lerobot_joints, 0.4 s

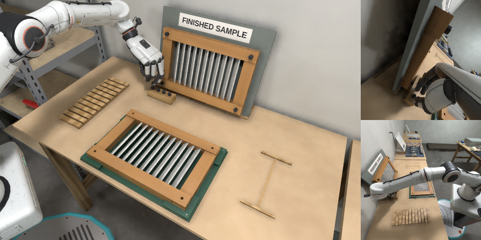R joints -30 60 49 -67 98 70, 744 248 86, -10 -4 -99, 45 -89 -1, 15, tips 21 48 177, 33 84 178, 9 85 178, -14 57 94, -31 55 85. Torso joints 533. Base. Camera 335 -557 736, 40 57 -71, 82 -58 0
{"j1.pos": -30.3, "j2.pos": 60.1, "j3.pos": 48.7, "j4.pos": -66.5, "j5.pos": 98.2, "j6.pos": 70.4, "grip.pos": 11, "thumb_x.pos": 21.2, "thumb_y.pos": 48.3, "thumb_z.pos": 177.0, "index_x.pos": 33.3, "index_y.pos": 84.2, "index_z.pos": 178.3, "middle_x.pos": 9.0, "middle_y.pos": 85.0, "middle_z.pos": 178.1, "ring_x.pos": -13.9, "ring_y.pos": 57.3, "ring_z.pos": 93.6, "little_x.pos": -30.6, "little_y.pos": 55.5, "little_z.pos": 84.7, "t1.pos": 532.7, "forward.pos": 0.0, "left.pos": 0.0, "turn_left.pos": 0.0}

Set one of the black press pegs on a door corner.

{"j1.pos": -30.2, "j2.pos": 61.8, "j3.pos": 47.8, "j4.pos": -66.4, "j5.pos": 98.7, "j6.pos": 72.4, "grip.pos": 11, "thumb_x.pos": 21.2, "thumb_y.pos": 48.4, "thumb_z.pos": 177.0, "index_x.pos": 33.3, "index_y.pos": 84.2, "index_z.pos": 178.3, "middle_x.pos": 9.0, "middle_y.pos": 85.1, "middle_z.pos": 178.7, "ring_x.pos": -13.9, "ring_y.pos": 57.0, "ring_z.pos": 94.5, "little_x.pos": -30.3, "little_y.pos": 55.5, "little_z.pos": 84.8, "t1.pos": 532.8, "forward.pos": -0.1, "left.pos": 0.2, "turn_left.pos": 0.0}
